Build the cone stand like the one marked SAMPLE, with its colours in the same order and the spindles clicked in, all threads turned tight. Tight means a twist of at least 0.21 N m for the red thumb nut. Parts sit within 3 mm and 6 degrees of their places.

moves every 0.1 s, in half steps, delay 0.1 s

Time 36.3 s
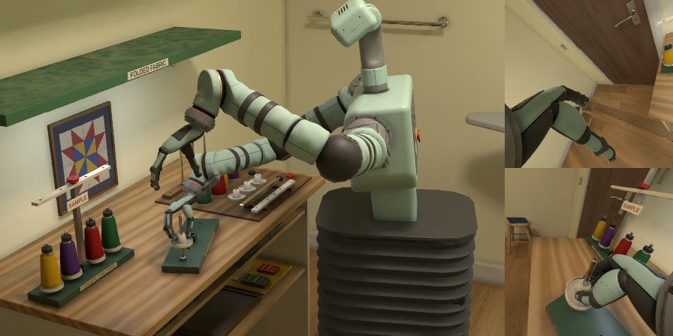C521 R446722704513588455405499470017t513525604i518554605m503554606e513686785 L459645613500600500582500557081t513510603i518411604m503410605e541628596

R503526503t501508498i499494498m500497498
R503510503t500503500i500498500m500499500
R503502503t500499500i500501500m500501500
Rt500499500i500501500
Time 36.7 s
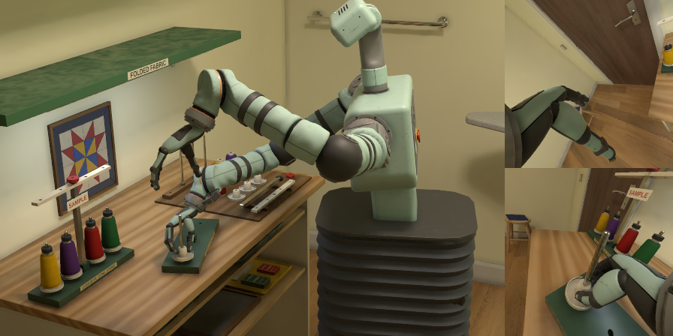C521 R446730704513588455405499470018t513524604i517555605m503554605e515688784 L459645613500600500582500557081t513510603i518411604m503410605e541628596

Rt500498500i500502500m500502500
R502498501t500497500i500502500m500503500
Rt500495500i500504500m500506500
Ri500504500m500506500
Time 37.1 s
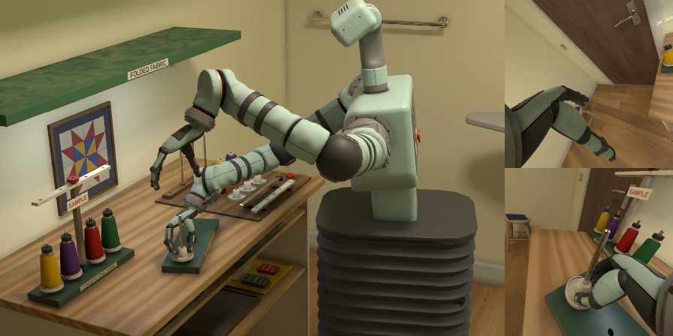C521 R446730704513589455405499470023t513522605i518558605m503557605e515688784 L459645613500600500582500557081t513510603i518411604m503410605e541628596

R501482508t500504500i500498500m500499500
R497454523t501519495i500488497m500492498
R497436542500504500500
R504434565500514500500t500502499i500500499m500502500
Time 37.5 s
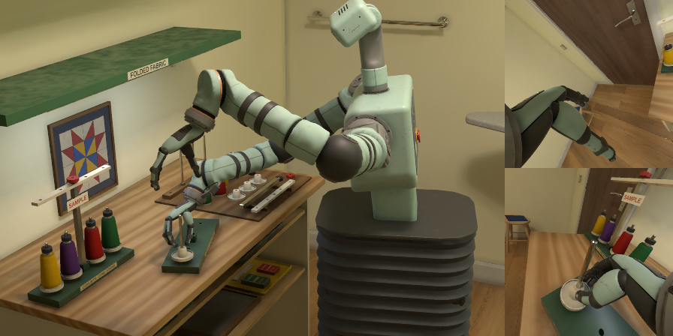C521 R445724707513589455404499471012t514530603i518553604m503555604e515687786 L459645613500600500582500557081t513510603i518411604m503410605e541628596

R510440583499522502500t499482503i500515502m500512501
R519454595497530500500t499475503i500518502m500515501
R523462603498536499500
R524466604498538499500i500506500
